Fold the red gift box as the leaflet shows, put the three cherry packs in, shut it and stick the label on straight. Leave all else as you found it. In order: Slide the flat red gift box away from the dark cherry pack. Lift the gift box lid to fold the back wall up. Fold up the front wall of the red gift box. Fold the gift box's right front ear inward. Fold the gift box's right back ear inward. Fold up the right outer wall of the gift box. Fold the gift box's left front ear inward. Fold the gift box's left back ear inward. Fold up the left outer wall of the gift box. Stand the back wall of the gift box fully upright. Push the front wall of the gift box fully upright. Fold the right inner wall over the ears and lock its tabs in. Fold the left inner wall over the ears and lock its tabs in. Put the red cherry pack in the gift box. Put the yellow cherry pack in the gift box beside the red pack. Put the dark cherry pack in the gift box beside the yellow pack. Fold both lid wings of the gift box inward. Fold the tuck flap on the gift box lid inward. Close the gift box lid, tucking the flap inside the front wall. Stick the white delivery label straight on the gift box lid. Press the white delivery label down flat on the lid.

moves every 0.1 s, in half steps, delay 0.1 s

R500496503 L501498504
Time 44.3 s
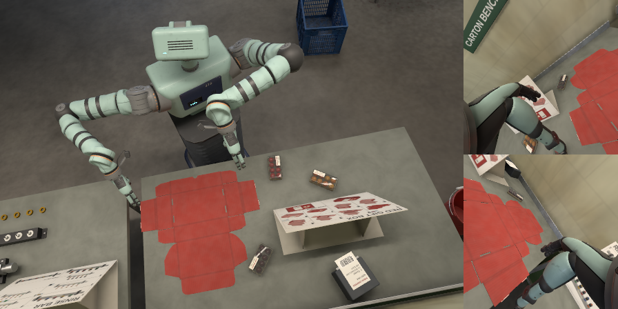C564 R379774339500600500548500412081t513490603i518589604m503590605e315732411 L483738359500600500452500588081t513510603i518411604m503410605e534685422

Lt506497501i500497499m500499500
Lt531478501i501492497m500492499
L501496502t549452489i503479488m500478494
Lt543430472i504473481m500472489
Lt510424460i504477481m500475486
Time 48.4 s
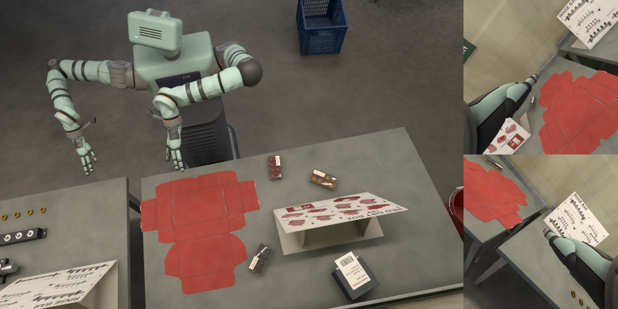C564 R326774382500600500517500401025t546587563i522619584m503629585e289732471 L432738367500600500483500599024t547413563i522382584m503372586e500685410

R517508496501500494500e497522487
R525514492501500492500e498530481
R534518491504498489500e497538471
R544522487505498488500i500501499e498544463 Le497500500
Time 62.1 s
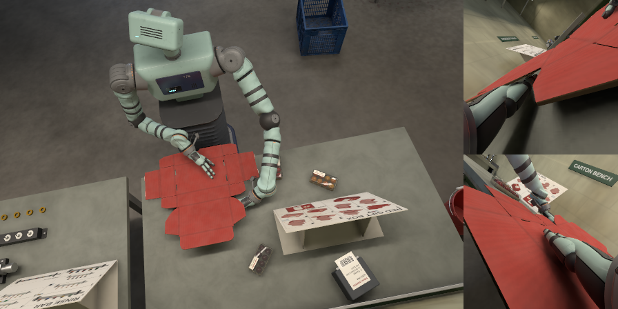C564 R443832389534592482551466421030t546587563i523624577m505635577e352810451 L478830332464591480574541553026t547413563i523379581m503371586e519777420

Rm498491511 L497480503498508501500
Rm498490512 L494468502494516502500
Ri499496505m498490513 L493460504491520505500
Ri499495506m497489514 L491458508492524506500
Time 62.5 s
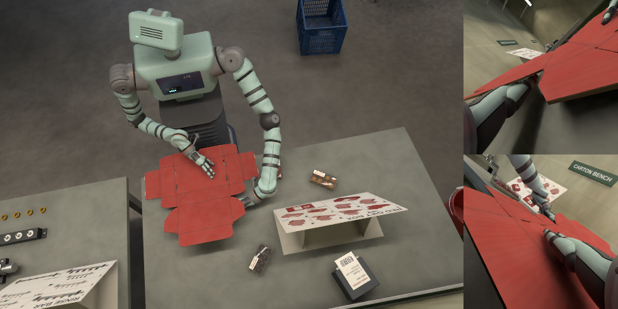C564 R443832389534592481551465421029t546587563i523623578m504634578e352810451 L477825333460589479578545543026t547413563i523379581m503371586e519775419

Rm497488514 L489458512495526504500
Ri499495506 L487458516497526503500
Ri499495506m498487514 L488462520500524503500t500499499
Ri499495506m498486514 L491468520500520503500e495494494
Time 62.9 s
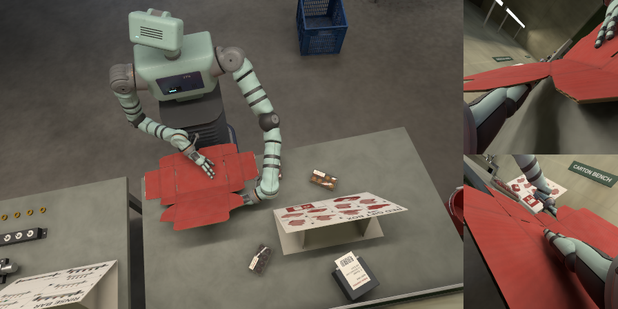C564 R443832389534592481551465421027t546587563i522621580m504632582e352810451 L475818335455588484583548528026t546413564i523379581m503371586e519772416

Ri500494506m498486514 L494480515t502499498e495502497
Ri500495506m498486514 Le496502498
Rm498486514 L497496503500502500500t502499497
Rm498485514 L498496501t500498497
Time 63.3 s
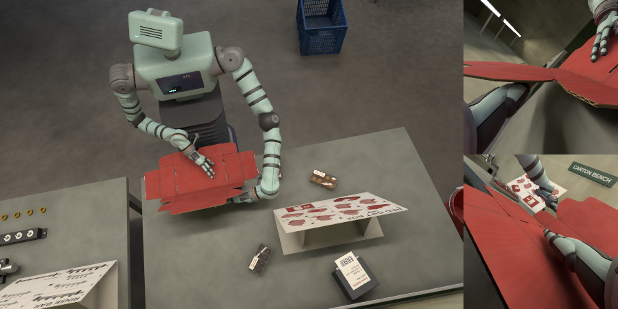C564 R443832389534592481551465422025t546587563i523620583m504630584e351809451 L474815337453587487585548522025t545412563i523379581m503371586e518772416

Ri499496504
Rm497485514 L498494504t501499498
L495486519500506500500t504501498
Ri499497503m497485514 L490476534502514499500t504501498
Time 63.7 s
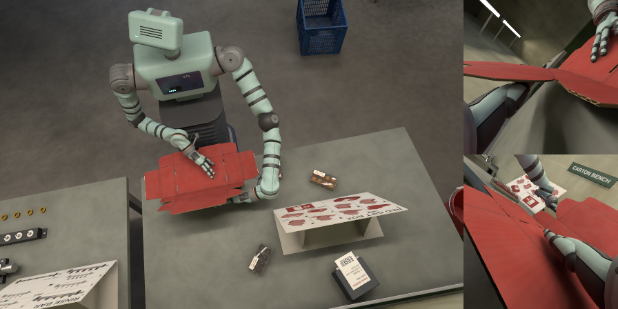C564 R443832389535592480551464422025t546587563i523619583m504630585e351809451 L474814339453587488585548521023t543411562i523379581m503371586e519773417

Ri499498502 L487472544500518497500t505502499
L487474550500520497500t506502500i499502502
Rm497484514 L486478553501520494500t507503500
Ri499499502 L488482554501518494500t506503500i500500499
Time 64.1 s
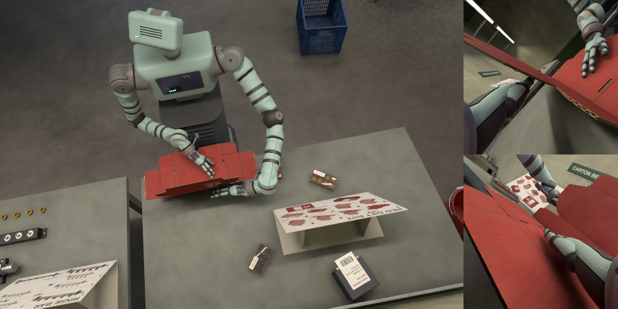C564 R443832389535592480551464422025t546587563i522619583m504630585e351809451 L471809349455589495589545509023t545412562i522381583m503371586e525772421

Ri499499501m497484515 L487492557501514494500
L487498557501512494500
L489504556501508492500t505502500
Ri500499500 L491510552501506492500
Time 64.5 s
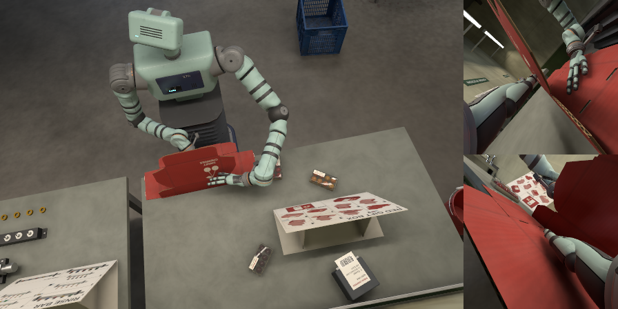C564 R443831389535592480551464422025t546587563i522619584m504629585e351809451 L469808360459591499591541502025t546413562i522380581m503371586e531773427

Ri500500499m497485513 L492516548499506493500t505502500e520500525
Ri500500499 L493520545501504492500
Ri500500498 L493522539501502492500
Ri500500498m497484514 L495524535499500493500
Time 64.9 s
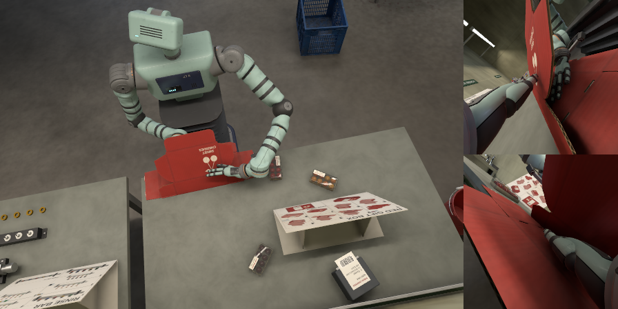C564 R443831389535592480551464422024t546587563i522619584m504629585e351809451 L467813370465594500594535500026t548414562i522380581m503371586e535773433

Ri500501497 L496520527498500494500
Ri500501497 L498518520499502496500t503501501
Ri500501497 L497514513499502496500
Ri500500496 L498510510t505502502
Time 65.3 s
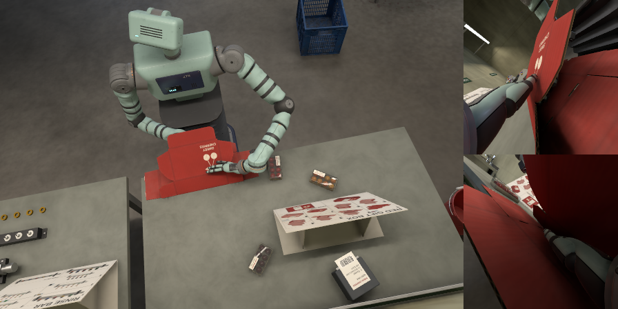C564 R443832389535592480551464422025t546587563i522619583m504629585e351809451 L467817375469595500595531500024t545411560i522379581m503371586e536774436

Ri500501496 Lt504503503i500501501
Ri500501495 Lt505503503
Ri500500499 Lt508505503i501501502
Ri500500501 Li502501502
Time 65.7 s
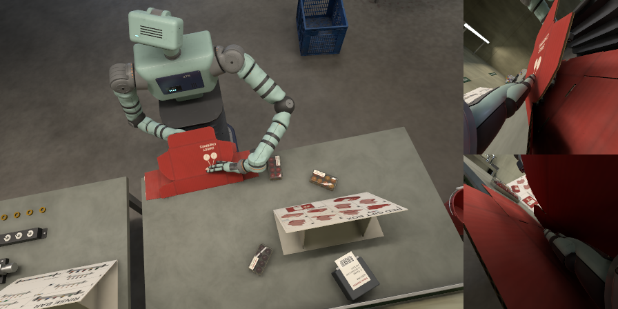C564 R443832389534592480551464422025t546587563i522620579m504629585e351809451 L467817376468595501595532500023t543410560i521379580m503371586e536774436

Ri500500502 Lt509506504
hold
Ri500499503 Li502501501
Ri500500501m496483515 L497502500t509506505
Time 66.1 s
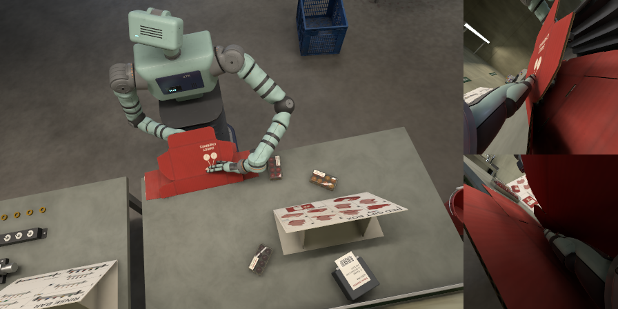C564 R443832389534592480551464422025t546587563i522620581m504629585e351809451 L467817376468595501595532501023t544411560i522379581m503371586e536774436

L499484480496502501500
L503464456496502508500t508507505i502501501
L509458433497498513500t506506504i500501500
Rm496482515 L511462419497496513500i499500500
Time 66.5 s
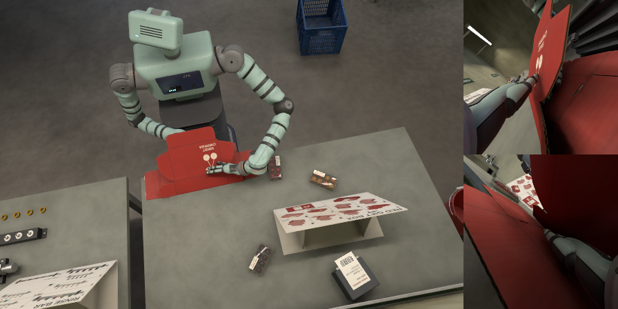C564 R443832389534592480551464422025t546587563i522620582m504629585e351809451 L468812369464593501593536500028t550416565i524380582m503371586e533773430

L512474417497492513500t501502502i499499499
L516488419499486511500t500500499
L532502432498486507500t498498499
L552508444497486503500t499498498
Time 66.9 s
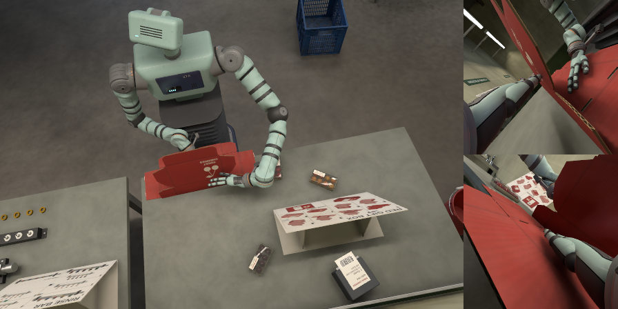C564 R443832389534592480551464422025t546587563i522620582m504629585e351809451 L472809350455589497589545507030t551417566i523379581m503371586e525772421

L572512459497488500500t499498498e483496483
R497508500m496482515 L589512476499488498500t497496498e490502490
R497494503 L602504502501486494500t498497498e518500516
R497474505507498505500 L614494523501484492500t498498499e547492539
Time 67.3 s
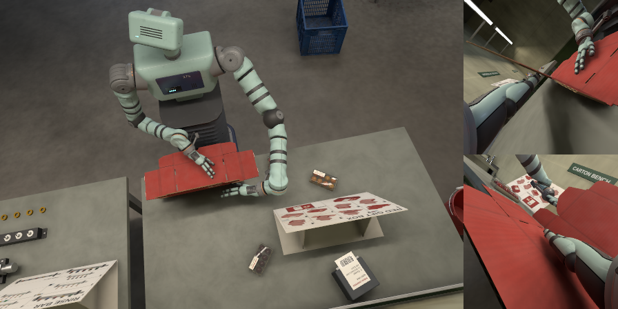C564 R442830389534592481551465422024t546587563i522620582m504627588e351810451 L491811345456590493588545516027t549414563i523379581m503371586e525771420

R498454501m496484513 L618484540501486489500t498498499e562486550
R502442499m498486510 L607478555503488487500t498499500e564482559
R500444500m501502499 L569472583504494483500
R495458504m503514489e506498482 L525470609506498479500
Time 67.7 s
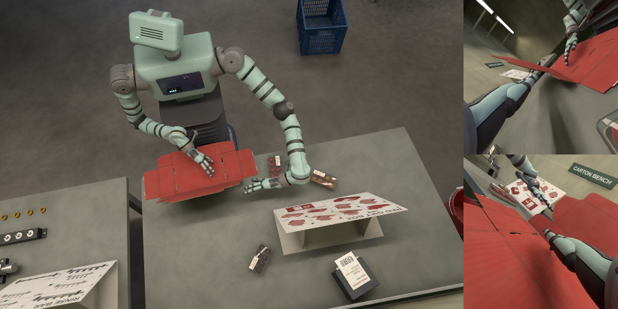C564 R443821389533593483552467421016t546587563i522620582m500610601e354810449 L513808354464593490590537524025t548413563i523379581m503371586e540768435

R494476505m503517486e497498484 L491480606506500482500
Rm503511490e498498491 L472490583505502488500
Rm501506494 L477496545503502495500t501500500
Rt500501500 L490498513
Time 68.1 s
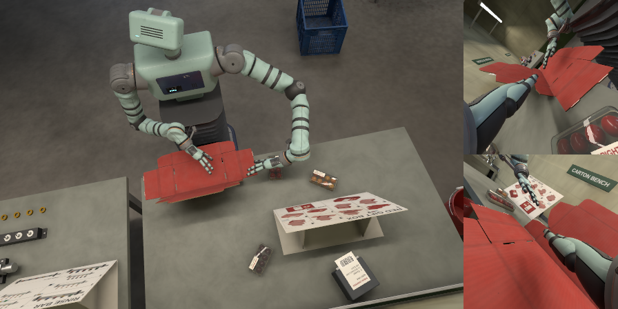C564 R442817389533593483552467421024t547587563i522620582m503627588e354810447 L512805374477597493594524525025t547413563i523379581m503371586e549764452

hold
hold
L497496503500500500500t499499500
L497496503
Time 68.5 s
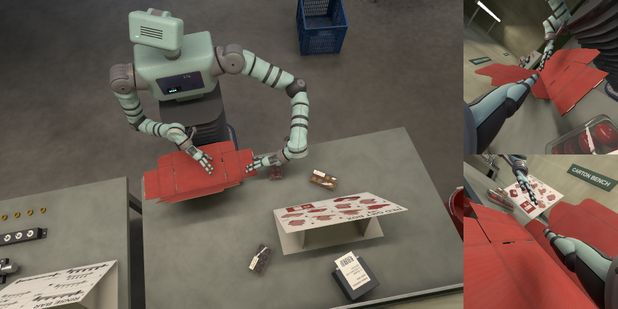C564 R442817389532593483552468421025t547587563i522620582m503629585e354810447 L511805375476597494594525525026t548413563i523379581m503371586e549765453

hold
R497498503
hold
hold
B499500500
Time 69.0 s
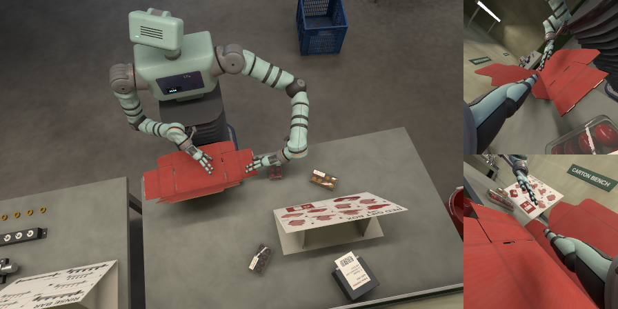C564 R442817389532593483552468421025t546587563i522620582m503629585e354810447 L511805375476597494594525525025t547413562i523379581m503371586e549765452

B491497501
B480492502
B474489503
B478491502
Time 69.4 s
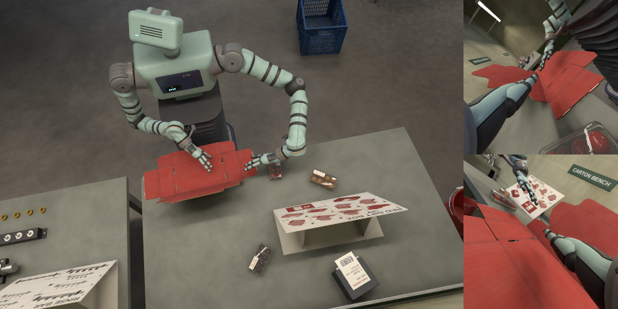C564 R438817398533593483553467422025t546587563i522620582m503629585e350810454 L507805384476597493594525525025t547413562i523379581m503371586e546764460

B489496501
hold
hold
hold
